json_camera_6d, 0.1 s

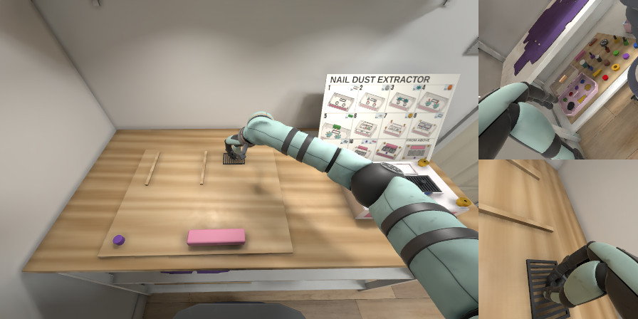R -21 -12 658, -1 66 75, -72 -53 46, 6, tips 13 29 105, 18 48 106, 3 47 105. L -331 634 564, 0 66 75, 0 75 -66, 81, tips 13 10 103, 18 -89 104, 3 -89 105. Base. Head 0 38. Camera 1311, 0 -66 -75
{"right": {"position": [-0.021, -0.012, 0.658], "rotation": [-0.697, 0.534, -0.478, -0.717, -0.525, 0.458], "gripper": 0.006, "thumb": [0.013, 0.029, 0.105], "index": [0.018, 0.048, 0.106], "middle": [0.003, 0.047, 0.105]}, "left": {"position": [-0.331, 0.634, 0.564], "rotation": [1.000, 0.002, 0.001, -0.001, 0.750, -0.662], "gripper": 0.081, "thumb": [0.013, 0.010, 0.103], "index": [0.018, -0.089, 0.104], "middle": [0.003, -0.089, 0.105]}, "base": [0.000, 0.000, 0.000], "head": [0.000, 0.662]}

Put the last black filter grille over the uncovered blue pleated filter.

{"right": {"position": [-0.021, -0.012, 0.659], "rotation": [-0.697, 0.534, -0.478, -0.717, -0.525, 0.458], "gripper": 0.000, "thumb": [0.014, 0.043, 0.100], "index": [0.017, 0.039, 0.103], "middle": [0.003, 0.043, 0.103]}, "left": {"position": [-0.331, 0.633, 0.564], "rotation": [1.000, 0.003, 0.003, -0.001, 0.750, -0.662], "gripper": 0.081, "thumb": [0.013, 0.010, 0.103], "index": [0.018, -0.089, 0.104], "middle": [0.003, -0.089, 0.105]}, "base": [0.000, 0.000, 0.000], "head": [0.000, 0.662]}
